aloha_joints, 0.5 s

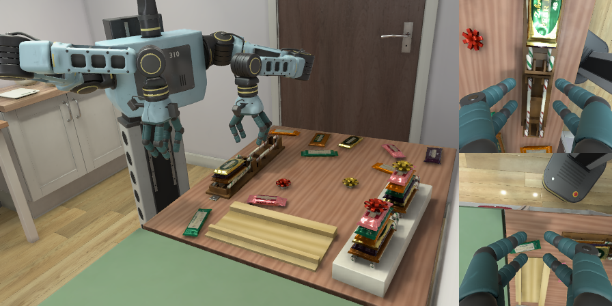R joints 120 45 -111 118 -71 82 128, 402 -140 172, 0 0 -100, -51 86 0, 22, tips 18 -19 131, 19 19 131, -19 19 131, -19 -20 131. L joints 65 52 -66 133 -99 103 -74, 346 156 104, 1 0 -100, -87 -50 0, 53, tips 18 34 131, 19 -35 131, -19 -35 131, -19 34 131. Torso joints 643. Base. Camera 1247 -445 544, -79 46 -41, 53 84 -8
[1.126, 0.916, -1.147, 2.323, -1.733, 1.792, -1.292, 0.47, 0.018, 0.034, 0.131, 0.019, -0.035, 0.131, -0.019, -0.035, 0.131, -0.019, 0.034, 0.131, 2.090, 0.785, -1.931, 2.061, -1.245, 1.424, 2.225, 0.20, 0.018, -0.019, 0.131, 0.019, 0.019, 0.131, -0.019, 0.019, 0.131, -0.019, -0.020, 0.131, 0.643, 0.000, 0.000, 0.000]

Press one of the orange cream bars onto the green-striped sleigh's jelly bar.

[1.132, 0.890, -1.154, 2.304, -1.737, 1.801, -1.287, 0.48, 0.018, 0.035, 0.131, 0.019, -0.035, 0.131, -0.019, -0.035, 0.131, -0.019, 0.035, 0.131, 2.084, 0.801, -1.937, 2.055, -1.252, 1.421, 2.206, 0.20, 0.018, -0.019, 0.131, 0.019, 0.019, 0.131, -0.019, 0.019, 0.131, -0.019, -0.020, 0.131, 0.643, -0.038, 0.074, 0.061]
